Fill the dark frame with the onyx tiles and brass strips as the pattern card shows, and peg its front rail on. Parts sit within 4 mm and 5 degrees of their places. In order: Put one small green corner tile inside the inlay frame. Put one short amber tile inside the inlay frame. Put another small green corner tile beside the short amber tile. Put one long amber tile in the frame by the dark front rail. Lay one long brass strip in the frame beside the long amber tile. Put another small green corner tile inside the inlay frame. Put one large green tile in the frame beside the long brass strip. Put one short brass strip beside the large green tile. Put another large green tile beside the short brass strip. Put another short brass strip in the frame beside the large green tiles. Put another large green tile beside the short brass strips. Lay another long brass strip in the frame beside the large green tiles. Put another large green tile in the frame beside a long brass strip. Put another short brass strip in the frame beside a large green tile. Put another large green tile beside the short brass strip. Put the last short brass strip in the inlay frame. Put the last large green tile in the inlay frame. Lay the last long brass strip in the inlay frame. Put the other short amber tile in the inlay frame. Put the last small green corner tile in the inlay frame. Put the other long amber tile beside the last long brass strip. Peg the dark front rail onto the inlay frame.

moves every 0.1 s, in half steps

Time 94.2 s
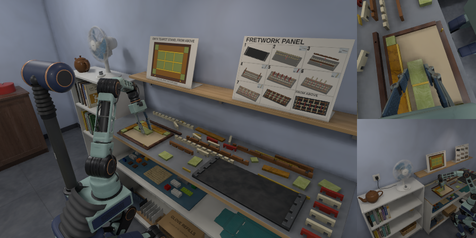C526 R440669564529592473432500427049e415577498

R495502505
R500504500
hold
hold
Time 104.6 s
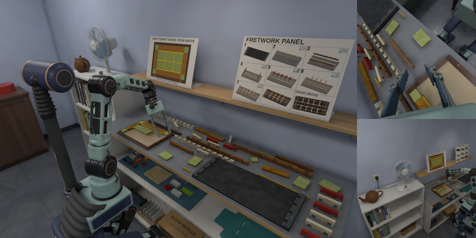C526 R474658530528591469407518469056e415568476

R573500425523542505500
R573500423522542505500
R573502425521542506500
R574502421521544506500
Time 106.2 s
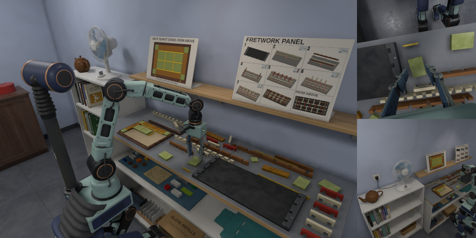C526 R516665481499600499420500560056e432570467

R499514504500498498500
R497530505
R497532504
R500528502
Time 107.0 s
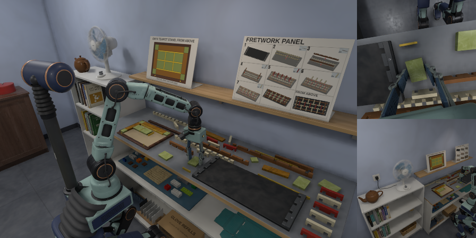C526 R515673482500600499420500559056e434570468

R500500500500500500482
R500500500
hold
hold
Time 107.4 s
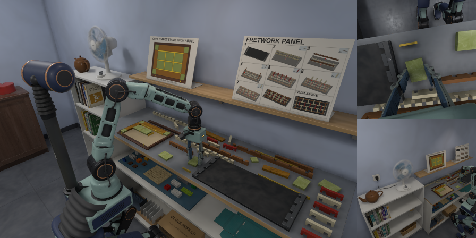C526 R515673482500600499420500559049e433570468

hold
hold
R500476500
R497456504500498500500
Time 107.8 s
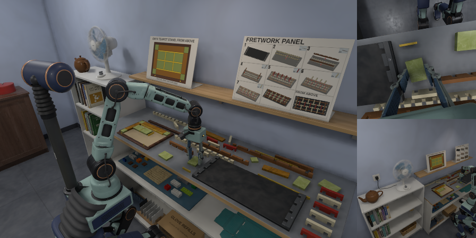C526 R515671482500600499420500559049e433570468

R481452521500488500500
R465462542500474500500
R448466561500462500500
R437472575500454502500
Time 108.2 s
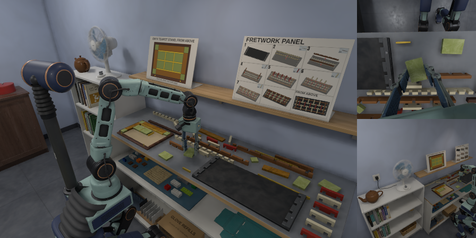C526 R508662491501600500410501544049e426568466

R435484578497452504500
R434494580499450504500
R434500580499450504500
R434500580501452504500
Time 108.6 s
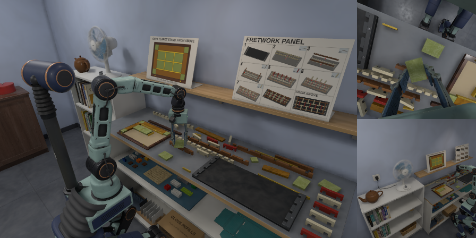C526 R494660508499600498400499508049e421567466

R432500582502450502500
R431498577502450502500
R426500579502450500500
R429502577504452501500
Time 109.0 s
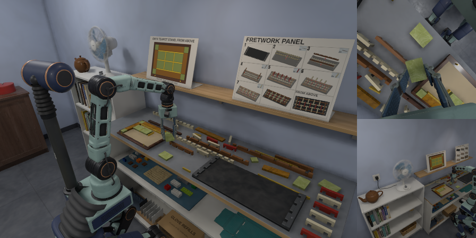C526 R478660527498600498405498469049e418566468

R428504573504452501500
R428506571504450499500
R433514566502456498500
R444522554502464498500
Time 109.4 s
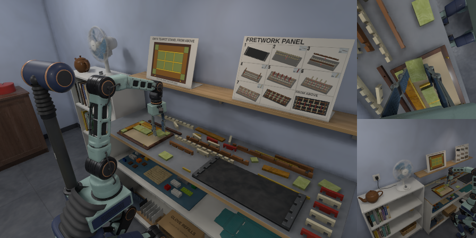C526 R463662542500600499422499438049e417567471

R461520539502474500500
R475512523502484500500
R487506514500492500500
hold
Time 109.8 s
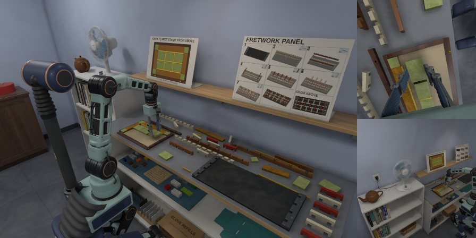C526 R457665549500600500431500427049e417568474

hold
hold
R500500500
hold
hold
R500500500
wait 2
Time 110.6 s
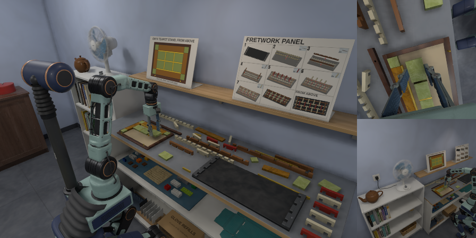C526 R457665549500600500431500427049e417568474

R500512500
R500524500500498498500
R500522500
R500514502
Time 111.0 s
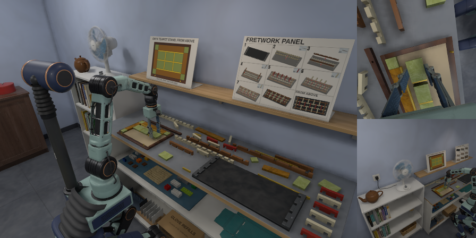C526 R457669549501600500432500427049e417568475

R497508504
R492504507
R490500508
R490500510
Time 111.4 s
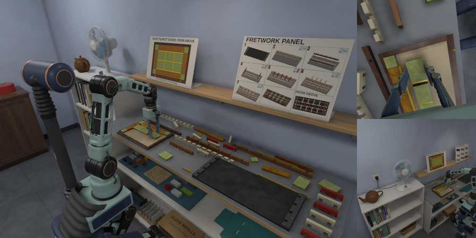C526 R455670550501600500432500427049e417568476

R490500508
R493500505
R498502502
R500504500
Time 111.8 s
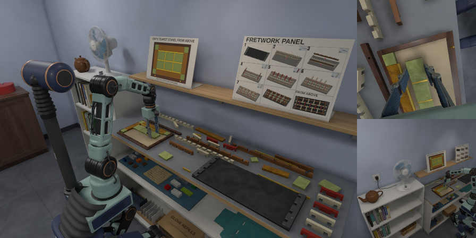C526 R454670551501600500432500427049e417568476

hold
R500504500500500500500
hold
hold
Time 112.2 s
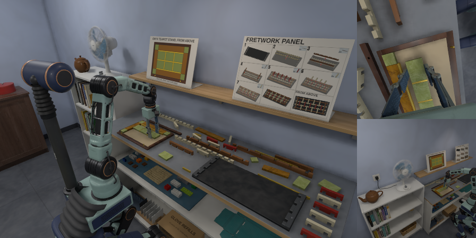C526 R454670551500600500432500427049e418568476

R500504500500500500510
R500504500500500500507
hold
hold
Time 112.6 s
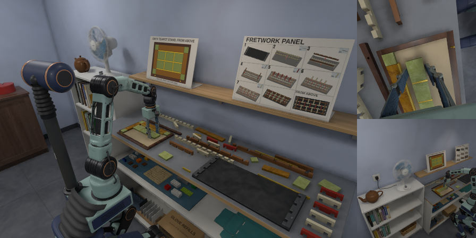C526 R454671551500600500432500427056e418568476

R500490500
R500472500
R512460490496500497500
R534458472491500492500
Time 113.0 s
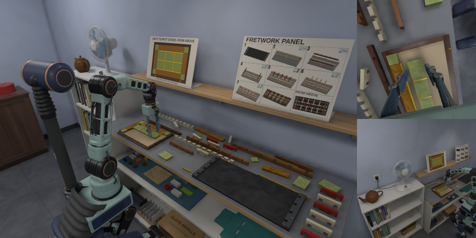C526 R456665549502600498432500427056e417568475

R558466455484498488460
R575474442478496487460
R585486434475496484460
R591494429475496484463
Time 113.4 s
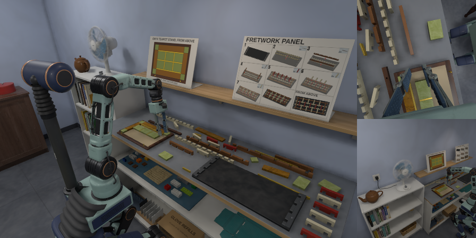C526 R473660536512598482434495425030e418568475

R590498433475496484500
R590498431473496484500e512508521
R586498432473496482500
R588498431473496482500
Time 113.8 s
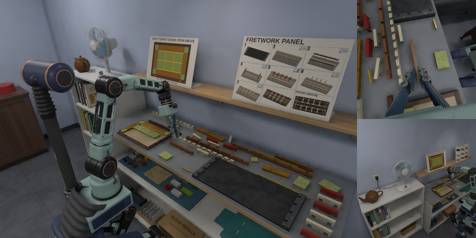C526 R492659521524590464435487425012e422570479

R590498431475498484500
R590498431473498484500
R588498433473496484500
R588498431473496484500
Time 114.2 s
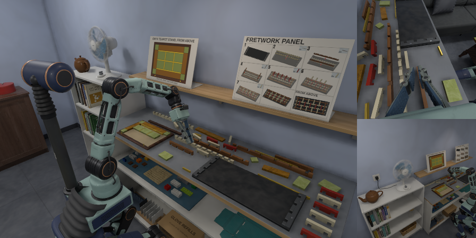C526 R509659507532580450435480427012e427572483

R588498431475496484500
R592500431475496484500
R589504437474496486500
R579510447475496491500
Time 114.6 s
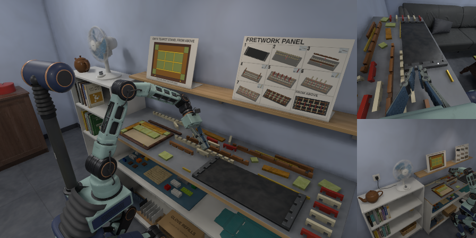C526 R531659490541563435434471430012e435577488

R564512460480498496500
R548512477486500499500
R529508490490500500500
R511504496
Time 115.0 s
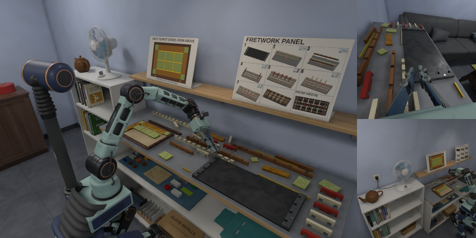C526 R540661485541556428434464434012e442583493

hold
hold
hold
hold
B500497500
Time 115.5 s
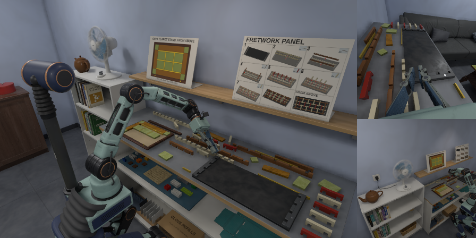C526 R540661485542556429434465434012e442583493

B500492500
B500488499
B500484499
B500481499
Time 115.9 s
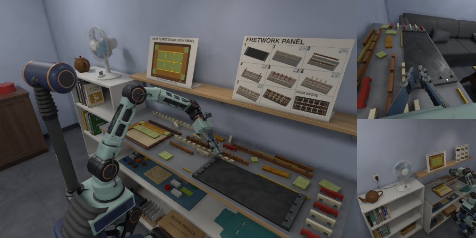C526 R544661481542556429434465434012e446583490

B500477500
B500474499
B500471499
B500469499
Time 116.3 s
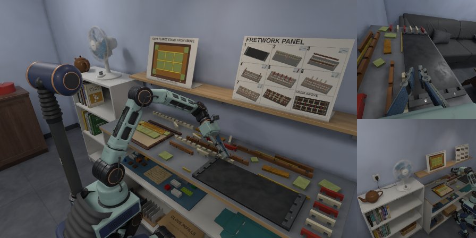C526 R553661473541556429434465434012e454583482

B500468499
B500465499
B500463499
B500462498
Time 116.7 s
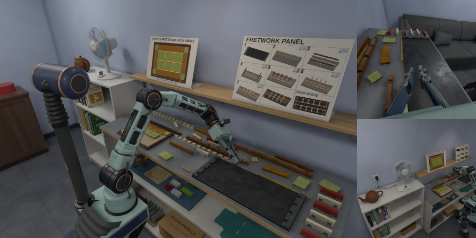C526 R564661462541556428434465434012e465583472

B500462498
B500462499
B500462499
B500464499
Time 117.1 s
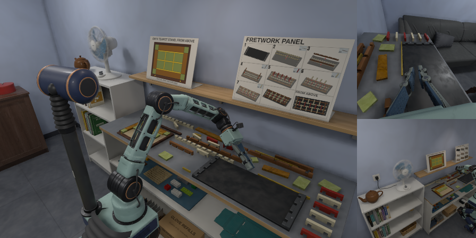C526 R576661449541556428433465434012e477583460

B500464499
B500466499
B500468498
B500470498
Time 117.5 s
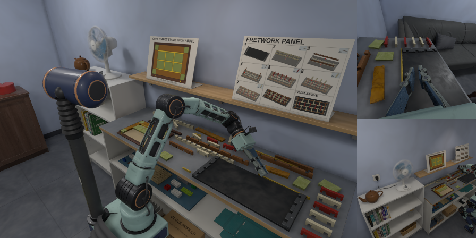C526 R587661438540556428433465435012e489583449

B500473499
B500476500
B500480500
B500483499
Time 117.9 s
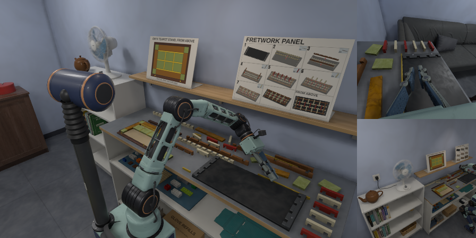C526 R595661431540556428433465435012e496583442

B500486499
B500490499
B500494500
hold
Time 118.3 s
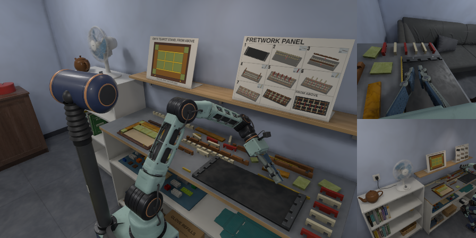C526 R598661428540556428433465435012e500583438

hold
hold
hold
R502500502
R508500512499498496500
